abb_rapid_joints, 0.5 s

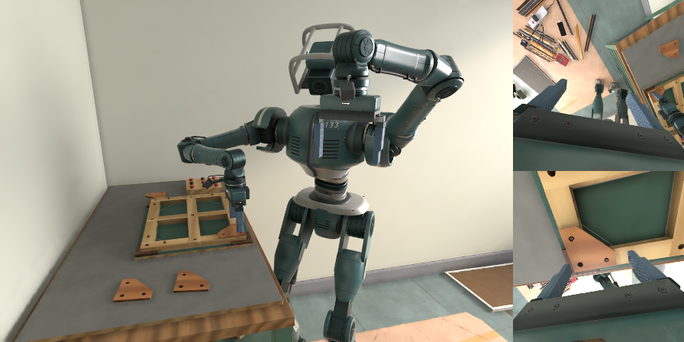R joints 73 46 -79 121 -100 95 116, 375 -156 68, -1 0 -100, -68 -74 0, 102. L joints 137 29 -124 68 -51 99 -150, 511 235 366, 0 0 -100, 0 -100 0, 110. Torso joints 382. Base. Camera 1181 438 529, -81 -52 -28, -53 85 -1
T_ROB_R: MoveAbsJ [72.8,46.0,-78.5,120.9,-100.4,95.0,115.8], vmax, fine, tool0;
T_ROB_R: g_MoveTo 102.4;
T_ROB_L: MoveAbsJ [137.3,29.2,-124.4,68.1,-50.6,99.0,-150.4], vmax, fine, tool0;
T_ROB_L: g_MoveTo 110.0;
Set_torso [382.4];
Set_base [0.0,0.0,0.0];

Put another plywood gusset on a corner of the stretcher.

T_ROB_R: MoveAbsJ [72.0,69.3,-74.4,128.4,-95.4,92.7,83.0], vmax, fine, tool0;
Set_base [-0.1,-0.1,0.0];
